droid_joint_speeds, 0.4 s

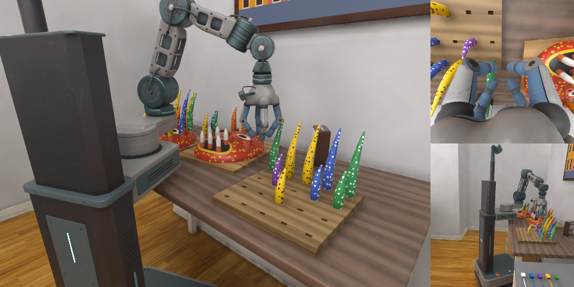R joints -2 88 14 108 -1 58 -106, 253 -352 961, 1 0 -100, 94 35 1, 34, tips 0 -26 157, 27 0 157, 0 27 157, -27 0 157. Torso joints 588. Base. Camera -567 -506 1203, 88 34 -32, 35 -94 -3

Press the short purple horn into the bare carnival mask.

[0.44, -0.03, 0.33, -0.28, 0.01, -0.05, -0.40, 0.79, 0.000, 0.000, 0.000, 0.000, 0.000, 0.000, 0.000, 0.000, 0.000, 0.000, 0.000, 0.000, 0.000, 0.000, 0.000, 0.000]
